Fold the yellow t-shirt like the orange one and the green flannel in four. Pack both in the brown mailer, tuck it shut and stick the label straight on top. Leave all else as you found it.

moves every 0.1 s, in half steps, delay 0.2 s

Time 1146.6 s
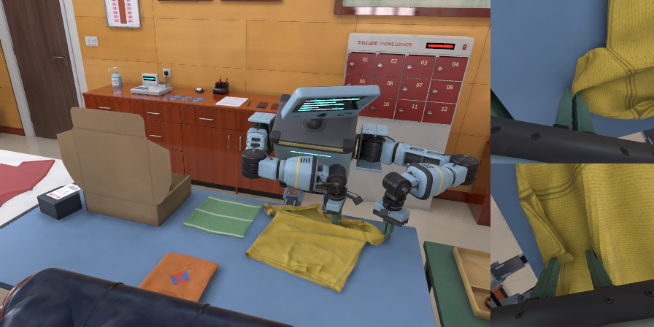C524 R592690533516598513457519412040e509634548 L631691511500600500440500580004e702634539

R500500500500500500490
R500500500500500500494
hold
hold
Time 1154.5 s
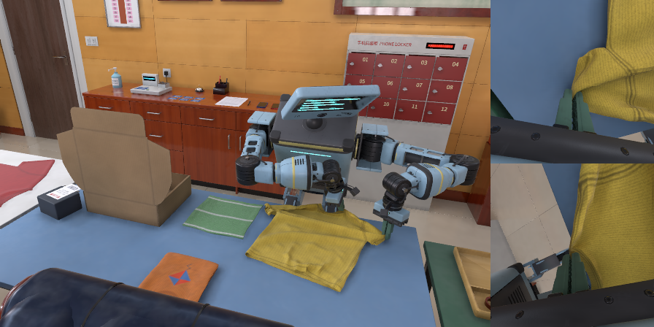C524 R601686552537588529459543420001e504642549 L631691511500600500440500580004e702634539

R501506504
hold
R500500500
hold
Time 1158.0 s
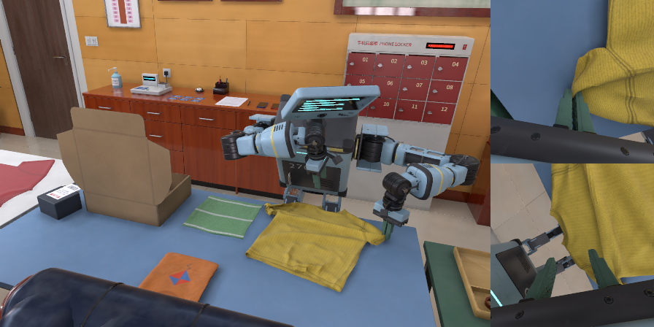C524 R573650541523594525452533419049e491619554 L631691511500600500440500580004e702633539

R494498500499502501509
R469490503497512506500
R442482507494520511511
R429478509493522513500
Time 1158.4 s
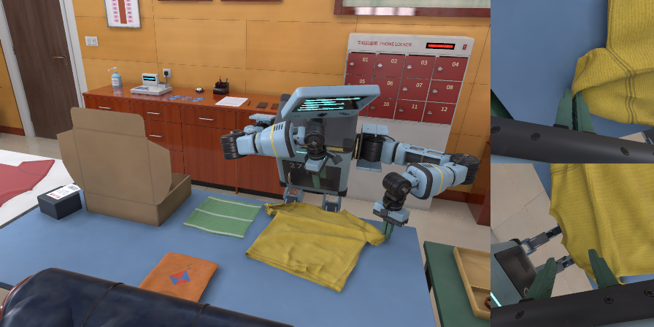C524 R572650541523595524450532419058e488618555 L631691511500600500440500580004e702633539

R428478508492524511509
R428478508493524513500
R428478508493524513508
R428478508492524514500e454470541
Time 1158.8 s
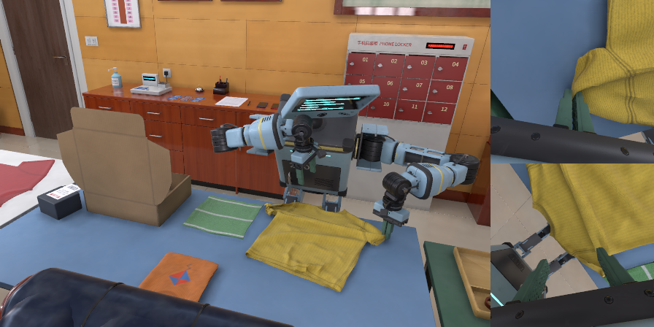C524 R559645543518597516436524427075e479614560 L631691511500600500440500580004e702633539

R428478508492522514508e456474541
R428478508493522513500e458478543
R428476508493524513509
R427476509493524513500
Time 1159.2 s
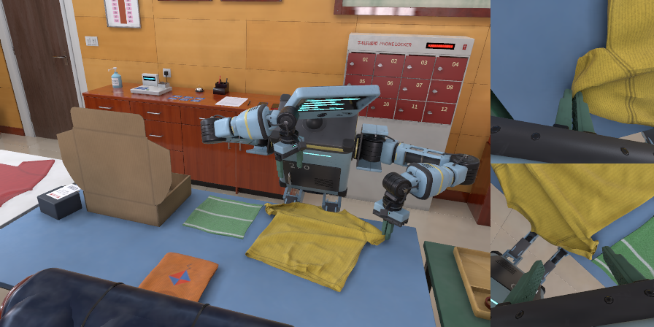C524 R543641545510599507422512439091e469609569 L631691511500600500440500580004e702633539

R434480508493522513500
R459488505
R487496501500504503500
hold
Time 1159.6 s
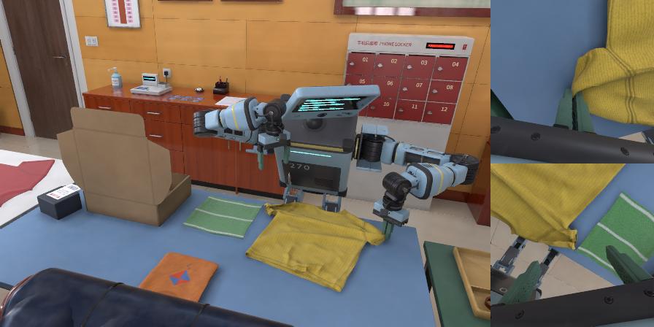C524 R527636546502600500412502453100e460605579 L631691511500600500440500580004e702633539

R500500500
R504502499500498500495
R527514490500492500500
R552530481500486500494
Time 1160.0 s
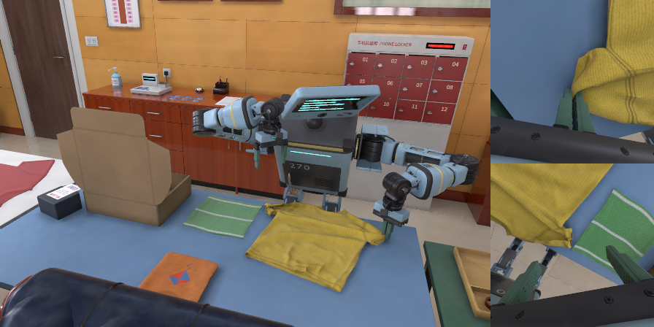C524 R525635547500600500411500455099e460605579 L631691511500600500440500580004e702633539

R562538480500482500500
R561540481500482500495e541506462
R558540481499482501500
R558542481499480499495
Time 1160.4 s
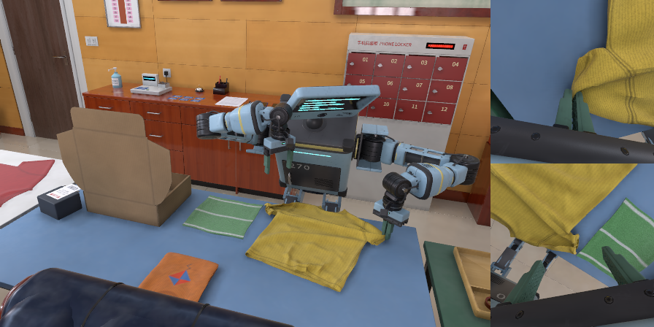C524 R534641544500600500415500447089e466607573 L631691511500600500440500580004e702633539

R555544481499482499500
R554544483500482500495
R554546483500482500500
R551548483500482500495
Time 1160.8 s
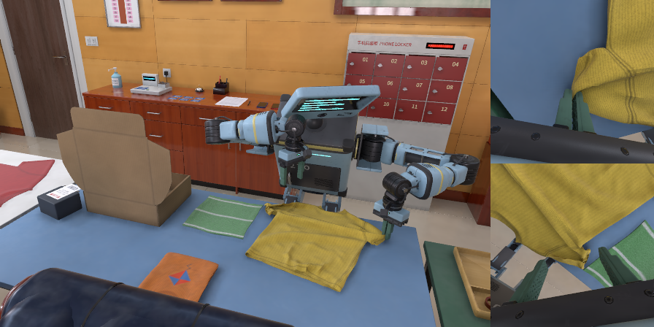C524 R547650539500600500424500436079e475610564 L631691511500600500440500580004e702633539

R549548484499482499500
R549548484499482499496
R548550483500482500500e544522479
R548552483500482500500e545520480
